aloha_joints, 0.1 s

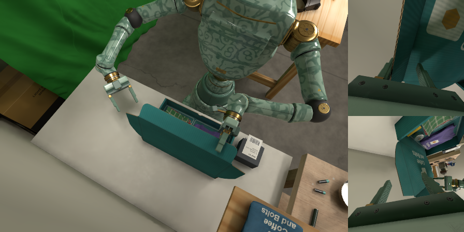R joints 56 58 -51 75 145 -62 -55, 590 -302 1034, 45 78 -43, -87 50 0, 81. L joints 81 38 -90 114 22 -90 28, 612 141 1123, 99 1 -16, -16 -1 -99, 57. Torso joints 367. Base. Camera 856 67 1864, -35 -17 -92, -47 88 2
[1.414, 0.666, -1.566, 1.983, 0.377, -1.577, 0.490, 0.52, 0.971, 1.006, -0.893, 1.317, 2.537, -1.079, -0.957, 0.73, 0.367, 0.000, 0.000, 0.000]

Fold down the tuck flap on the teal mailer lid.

[1.409, 0.667, -1.570, 1.982, 0.376, -1.575, 0.490, 0.45, 0.974, 1.003, -0.893, 1.313, 2.536, -1.081, -0.956, 0.73, 0.367, 0.000, 0.000, 0.000]
